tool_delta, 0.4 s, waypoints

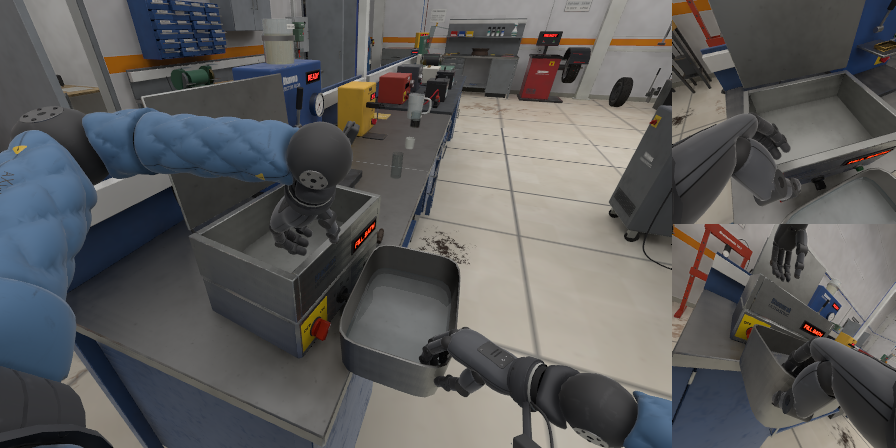R 168 492 312, -34 90 27, -44 -41 80, 11, tips 17 33 123, 25 63 124, 6 57 125, -13 55 121. L -32 305 445, 38 87 31, 88 -24 -41, 39, tips 17 -19 124, 26 -74 124, 6 -74 125, -14 -68 119. Head 36 32. Camera 565, 0 53 85, 100 0 0

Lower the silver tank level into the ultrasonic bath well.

R501502497499500499489t501531486i499485494m500489493r500498499 L501499498500500500501t500500500i500500500m500500500r499494502 E500500
